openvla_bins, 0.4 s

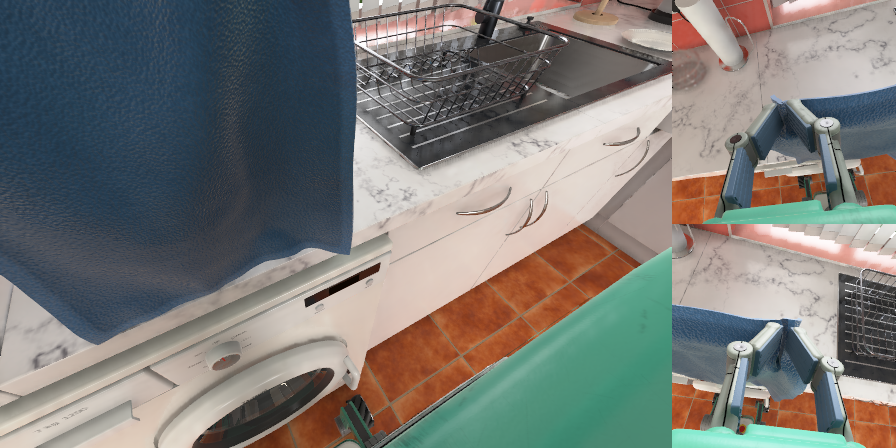R -53 -248 90, -39 -12 92, 87 -37 32, 7. L -249 -166 22, -37 -12 92, 88 -37 31, 5. Base. Camera 1258, 0 -66 -76

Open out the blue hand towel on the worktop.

128 128 128 128 128 128 12 128 128 128 128 128 128 0 128 128 128
